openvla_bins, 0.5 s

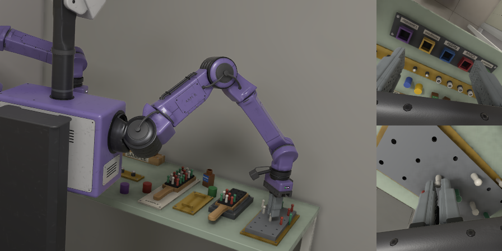R 276 279 1797, -10 95 31, -40 -32 86, 9. L -403 -21 1924, -10 95 31, -98 -15 13, 94. Base. Camera 847, 10 -95 -31

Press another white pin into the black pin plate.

114 78 130 128 135 130 0 128 128 128 128 128 128 255 128 128 128
